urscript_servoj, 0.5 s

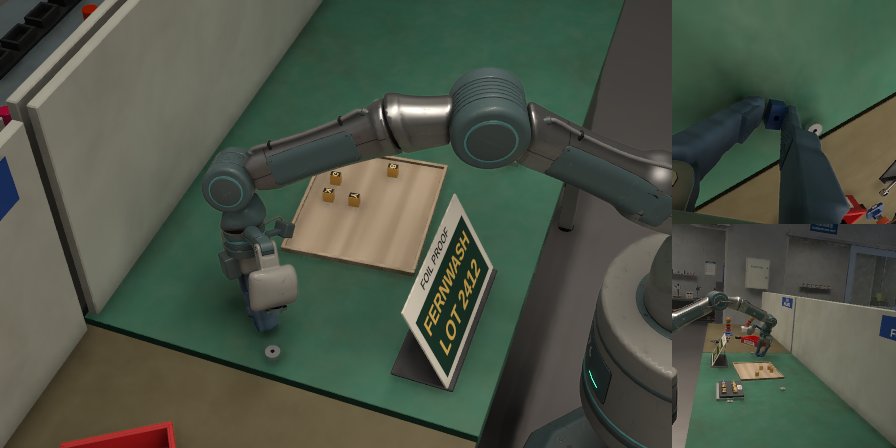R joints 1 54 59 16 76 -34, 708 57 19, -15 27 -95, -45 84 30, 25. Torso joints 39. Base. Camera 547 1064 1225, 3 -71 -70, -100 -2 -3
servoj([0.0127, 0.9437, 1.0357, 0.2758, 1.3256, -0.5979])
rq_move(185)
set_torso([0.039])
set_base([0.000, 0.000, 0.0000])

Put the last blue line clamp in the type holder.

servoj([0.0124, 0.9449, 1.0317, 0.2756, 1.3294, -0.5965])
rq_move(219)
set_base([0.000, 0.000, 0.0001])
